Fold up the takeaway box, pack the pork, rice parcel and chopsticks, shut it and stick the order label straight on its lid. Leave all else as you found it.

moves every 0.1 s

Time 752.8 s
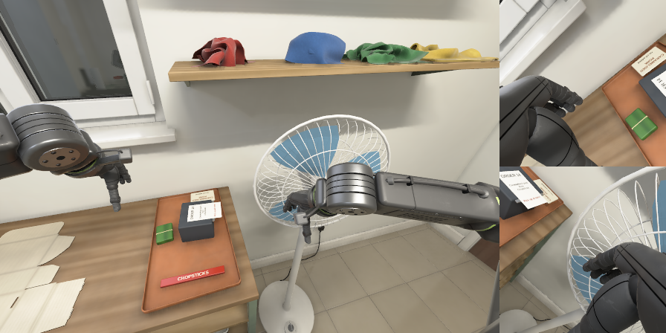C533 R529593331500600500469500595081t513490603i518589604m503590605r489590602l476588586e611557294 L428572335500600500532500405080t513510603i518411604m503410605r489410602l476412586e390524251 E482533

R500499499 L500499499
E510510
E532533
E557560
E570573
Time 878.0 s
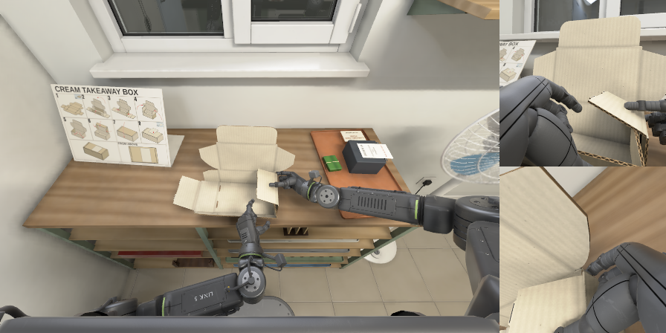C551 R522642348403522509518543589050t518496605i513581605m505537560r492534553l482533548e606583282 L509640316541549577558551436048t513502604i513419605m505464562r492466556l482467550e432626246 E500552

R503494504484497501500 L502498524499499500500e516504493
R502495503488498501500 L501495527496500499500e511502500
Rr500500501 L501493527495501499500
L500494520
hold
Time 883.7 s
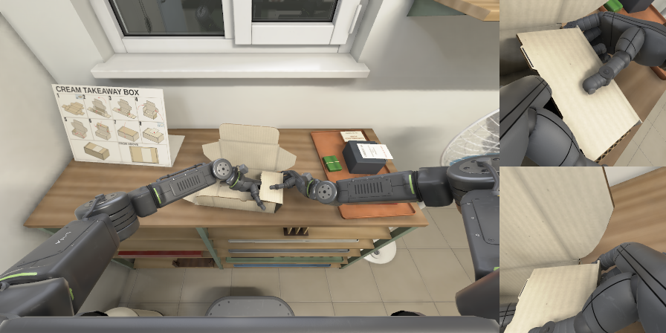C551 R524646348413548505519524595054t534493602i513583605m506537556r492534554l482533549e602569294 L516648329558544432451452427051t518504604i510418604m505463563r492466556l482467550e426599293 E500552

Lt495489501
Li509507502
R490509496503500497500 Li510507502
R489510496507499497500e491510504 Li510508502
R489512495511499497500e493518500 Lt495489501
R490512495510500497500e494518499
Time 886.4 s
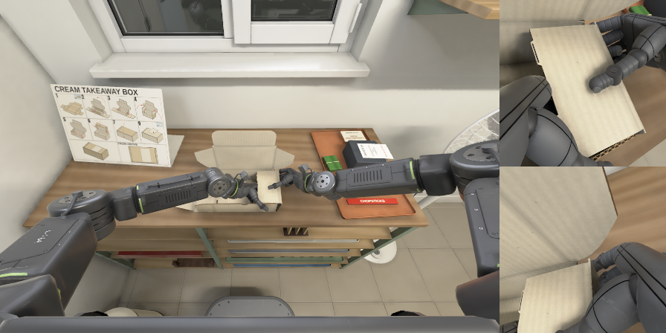C552 R521643347413549499519535592056t519493604i514586605m505537560r492534554l482533549e600564295 L515648328571551452478452415042t515496604i513419604m505463563r492466556l482467550e416594291 E500552

L488501502503494501500
L478500505506488501500t497497500
L474498506510484502500t496497500
L476497504513482503500
L482495501515482504500t497498500
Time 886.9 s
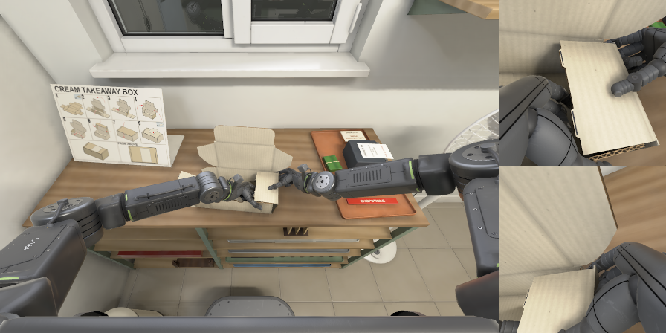C552 R521643347413549499519535592052t516496605i512584605m505537561r492534554l482533549e600563296 L508647330576557468492459409042t513495604i512419604m505463563r492466556l482467550e410595286 E500552

L487494500517482504500
L490493500518483505500
L492493499519483505500t499500500e502526470
L493492498519483505500
L495492497520483505500t500498501
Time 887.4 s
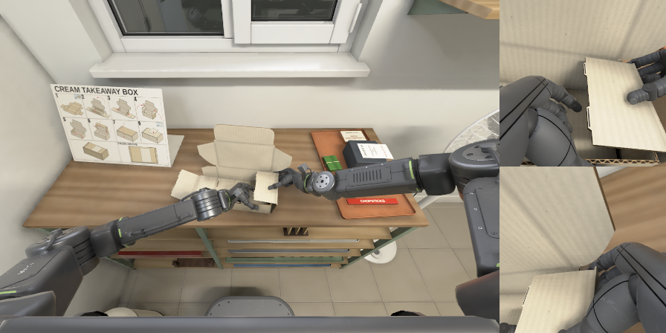C552 R521643347413549499519535592052t516496605i513583605m505537561r492534554l482533549e600563296 L504646331575566499515482403044t511498604i512419604m505463563r492466556l482467550e408605274 E500552

L497492496520483505500
L499493495520484505500
L500493495521484505500t501497500
L501493494521485505500
L503493493521485505500t502496500e523521476
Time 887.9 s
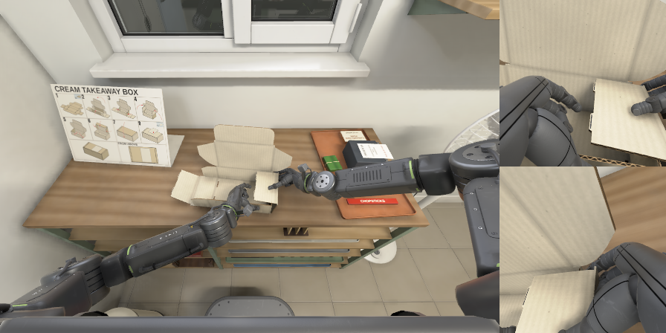C552 R521643347413549499519535592052t516496605i513583605m505537561r492534554l482533549e600563296 L503643331567567532535510407047t510500604i512419604m505463563r492466556l482467550e414615262 E500552

L504493493521485505500
R500500499500500500500 L504493492521485505500r500500499
L505493492521484505500
L506493492520484504500
L508493492520484504500t503492501r500501499e535516481
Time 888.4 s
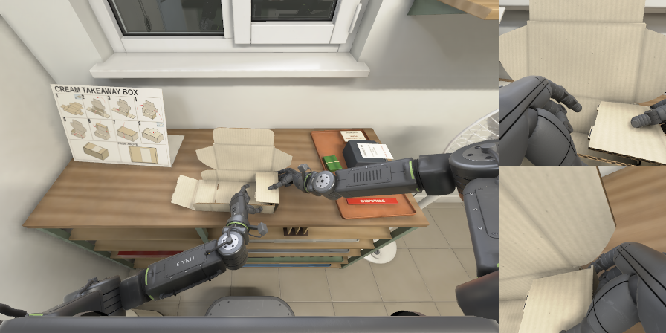C552 R521643348413549499519535592052t515496605i513584605m505537561r492534554l482533549e600564296 L504640329553558562551537422049t509503603i512419604m505463563r492465556l482467550e424622254 E500552

L509492491520483504500e540516478
L510493491519484504500t505491501e542514476
L507494492514488502500t504493501
hold
hold
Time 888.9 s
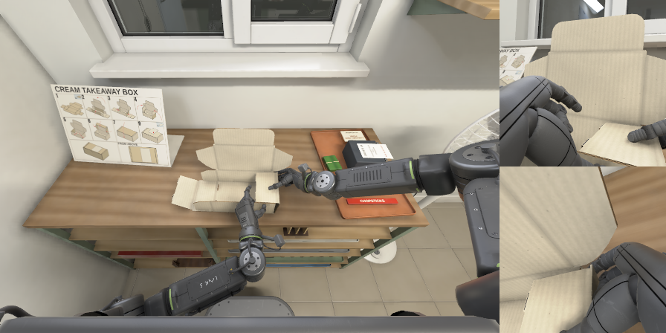C552 R521643348413549499519535592052t515496605i513584605m505537561r492534554l482533549e599564296 L507637327538545581561554442043t511497604i512419604m505463563r492466555l482467550e436627247 E500552

L501499499501498500500
L500500500
Lt503497500
Lt503498500
R496500499501502504500
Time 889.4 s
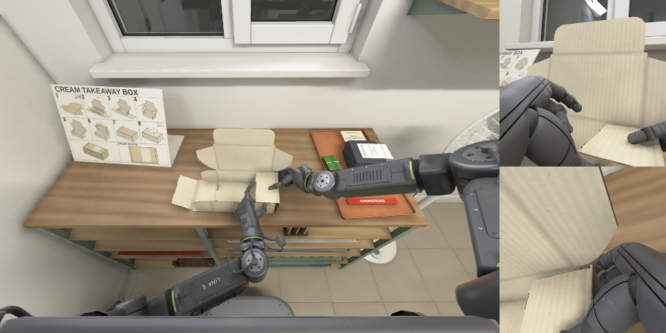C552 R521643348413549499519535592052t515496605i513584605m505537561r492534554l482533549e600564296 L507637327536544582562554443043t511497604i512419604m505463563r492466555l482467550e437627246 E500552

R494501499502504508500 L500500500500501500500
R493501499503506512500 L501501502498507501500t503499500
R493501499503507513500 L502501505495513503500
R495500499502506510500 L502501507493519504500
L503501508492521504500t502500501
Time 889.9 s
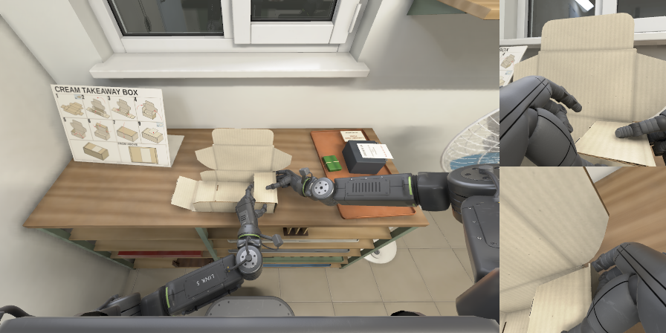C552 R519643348407537506520536591052t514496605i513584605m505537561r492534554l482533549e602574291 L508638328544549576554553435043t512497604i512419604m505463563r492466555l482467550e432626248 E500552

L503501508492522504500
R498500499 L503502508491522504500
L503502508489521503500
L502503508486519502500t500498500
L502504507483516500500t499498500e479483529
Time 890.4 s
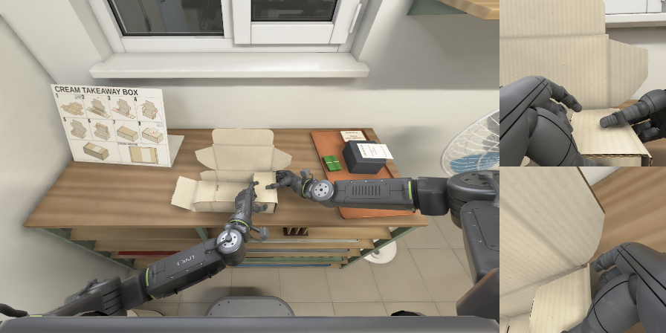C552 R519643348407535508521536591052t514496605i513584605m505537561r492534554l482533549e603575290 L510639330560560553530545416046t513499604i512419604m505463563r492466555l482467550e422621256 E500552

L501505507481512499500
L500506506479509498500t498498500
L500507505477506497500
L500507504476505496500
L499507504476504496500t498497500
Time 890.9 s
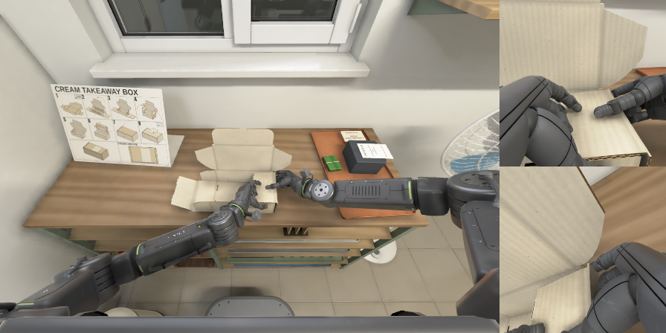C552 R519643348407535508521536591051t513497605i513584605m505537561r492534554l482533549e603575290 L511642332567569527520518404047t513500604i513419604m505463563r492466555l482467550e417615266 E500552

L500507503476505496500i500501500
R499500499500499500500t500497500i500500501m500500501r500500501l500500501 L500508502477506495500e493481527
R498500499500498497500 L501508501477507494500
R499500500499496494500 L501509501477508493500t499497500
R498499500499495492500 L502509500478510493500t499497501
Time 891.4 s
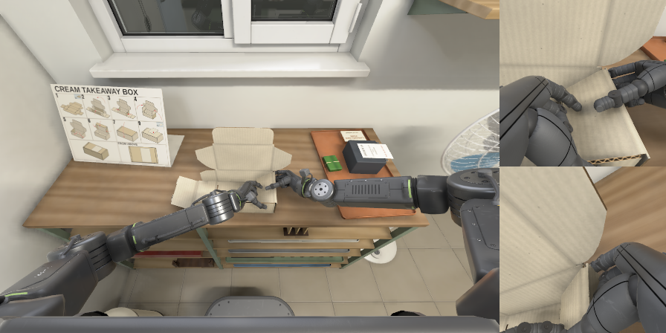C552 R519643348407537506520535591055t513495605i513586605m505537562r492534555l482533550e602574291 L511645332573568500512487402046t512499604i513418604m505463563r492466555l482467550e414608275 E500552

R499499500499494491500i499497501 L503508499478511493500
R499499500499494491500i499496501 L503507498479511493500t500497501i500502501
R499499500499494491500 L503507498481511494500t500497500i499503501
R499500500499495493500i500495501 L502505499486508496500
Lt499497500
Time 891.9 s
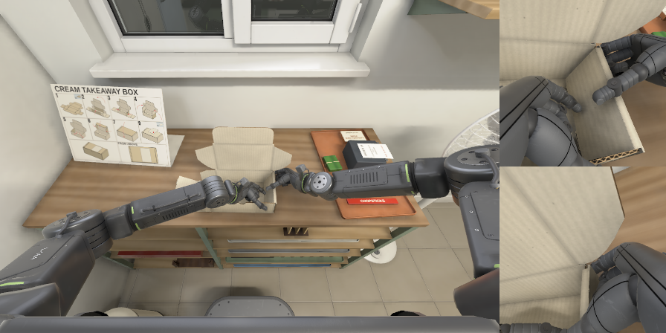C552 R519643348412548499517534592054t513494605i512585605m505537562r492534555l482533550e599566296 L513647331577558472496461408046t512500604i512419605m505463563r492466555l482467550e413601284 E500552

Ri500496501
L500501500i501502500
hold
hold
R498501499 L502501499498508498500t499495500i501501500
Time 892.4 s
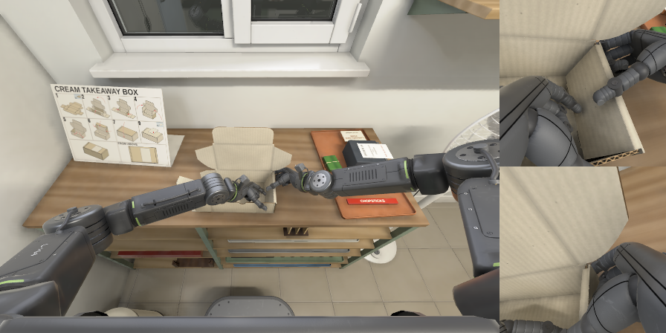C552 R519643348413549497517534592054t513494605i512584605m505537562r492534555l482533550e598565297 L513647331577557470495458409047t512501604i512420605m505463563r492466555l482467550e414599285 E500552

R498503498501499500500 L503502499496515497500t499494501
R498504498502499500500 L504502499495520496500e509481522
R498505499503499500500 L505502499495522496500i502502501e514486520
R497506499503499500500 L508503498495523495500t498493501e520495515
R497506499 L511504496494524495500
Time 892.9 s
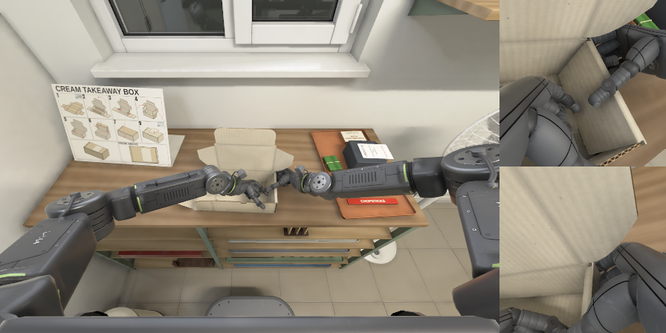C551 R519645349413550498516532593054t513494605i512583605m506537559r492534555l482533550e599567296 L513647331570552451475455415049t515503604i510418604m505463563r492466555l482467550e416594292 E500552

Rm499499504 L513505494494525494500i504503502
R496504498 L514505493493525494500t495491501i505503502
Rt497502500 L514505492494520494500t494489501i506503502
Rm500500506 Lt494488501i507504502
Ri500499500m500500505 L510504492t494488501
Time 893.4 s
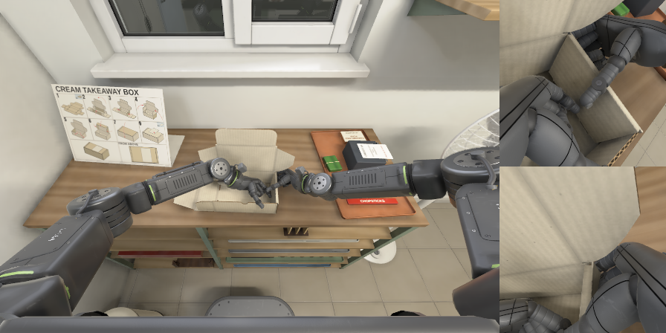C551 R519645349413550498516531594054t517493604i512583606m505536559r492534555l482533550e599568296 L515648330559546434453452425051t518505604i511419605m505463563r492466555l482467550e424596294 E500552

Rt493503500m500500506 L506503494498506498500
Lt495489501
Rt492503499 Li505501500
R496503498502500501500t491502499i500501500m500501507 Lt494489501
R495507497506499500500 Lt494489501i505500500
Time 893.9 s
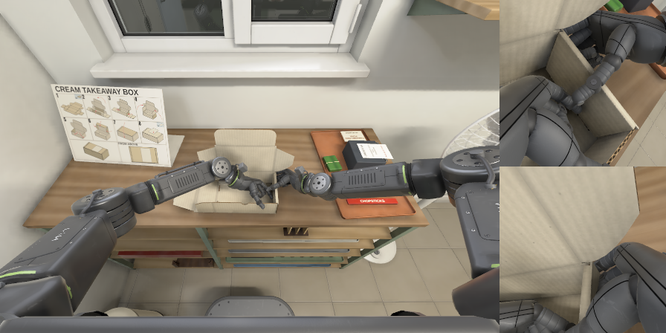C551 R519645349413550498516531594050t516496604i513582606m505535559r492534555l482533550e599568296 L515648330557545431451451428049t520503604i512420604m505463563r492466555l482467550e425596294 E500552

R495510496510499500500t490500500 Li506500501
R496511496510499500500t489500500m500502508
Rt487501500i500501500
Rt483503500m500502508
Rt481504500m500502508
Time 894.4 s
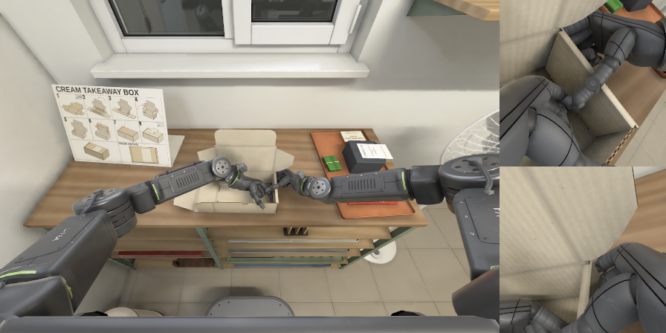C551 R519646349414551502516524596056t522492604i513585605m505535560r492534555l482533550e600571295 L515648330557545431451451428049t520503604i512419605m505463563r492466555l482467550e425596295 E500552

Rt480506500i500499500m500503509
Rt478508499 Li507501501
Rt477509499i500498500
Rt476508499
Rt475507498i500501500m499503509
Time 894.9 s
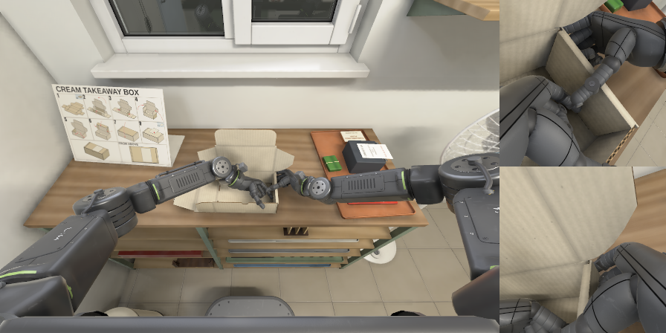C551 R520646349414551503517524596052t520494604i513583605m506535561r492534555l482533550e600570295 L515648330557545431451451428049t520503604i512419605m505463563r492466555l482467550e426596295 E500552

R494510496506499501500i500501500
R494512496511498500500t478506499m499504509
R494512496512498500500 Li508502501
hold
hold
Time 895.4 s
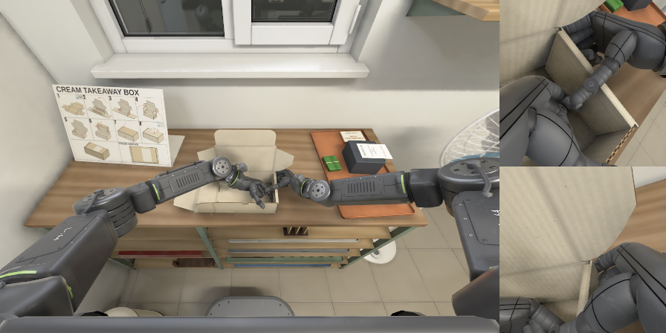C551 R520646349414552506517517597054t524494604i513584605m505536562r492534555l482533550e600572295 L515648330557545431451451428048t520502604i512419605m505463563r492466555l482467550e426596295 E500552

R494513496
Rt473506499
Rt472506499m500503508
Rt472506498
R494508497499499502500t471507498 L503502498501498499500
R494503498493499502500 L501502498502491501500
R494496499488499503500t471505498m500502508 L498502497502485502500i508502501
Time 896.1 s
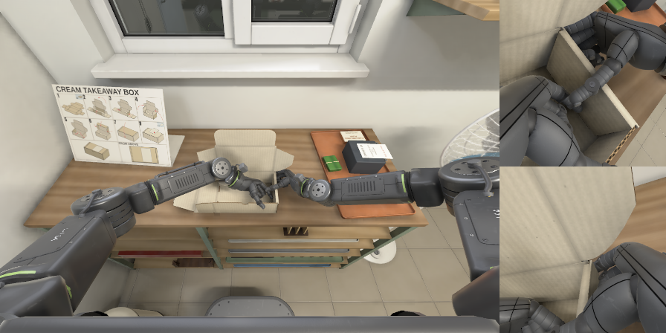C551 R519646349414551504517520597052t521496605i513584605m505537562r492534555l482533550e600571295 L515648330559546433454451426047t520502604i515421605m505463563r492466555l482467550e424596295 E500552

R495491500485499503500 L495501497503482503500i506500500
R496490500488499503500t475503497 L493501497503480503500e476489496
R498491500493499502500m500500504 L491501496503480503500t494490501i501498499
Rt486502497m500499502 L493500496502484502500i495498499
Rt490501498m500499499 Li493498499
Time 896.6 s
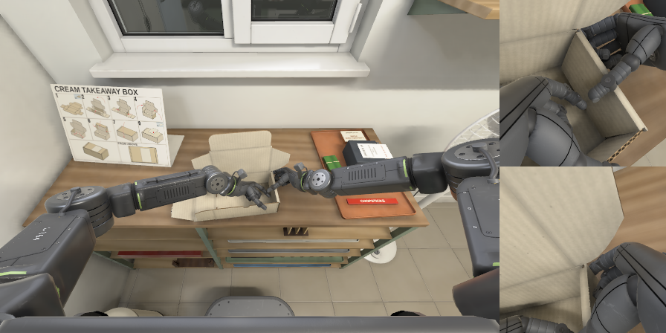C552 R518643348413549496516536592052t502497604i513585605m505538569r492534555l482533550e598564297 L513648329571551452478451416046t521500604i519420605m505463563r492466555l482467550e415592292 E500552

Rt493501498m500499498 L498501497
Rt495500499m500499497 Lt493494501i497500500
Rt497500499i499498500m500498497 Lt493494501
Rt499499500m500498498 Li499500500
Rt502499500m500498498 L499502498501500500500
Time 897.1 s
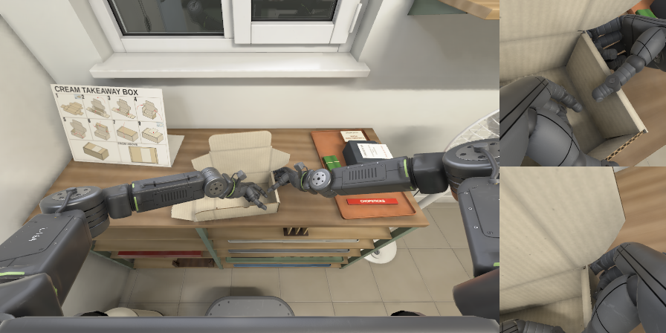C552 R518643348413549496516535592052t501496603i512584605m505537566r492534555l482533550e598564297 L512647329573551454481451415045t520499604i513419604m505463563r492466555l482467550e414592292 E500552

R499500499t504499501i500499501m500499499e496500503 Lt493495500
Rt506499501m500500498e494492506
Rt507499501m500500498e489488510
R499500499t507500501e485484513 Lt492496500
R498499500497499502500t505503499i500499500m500500499e490491508 L499500497502497501500
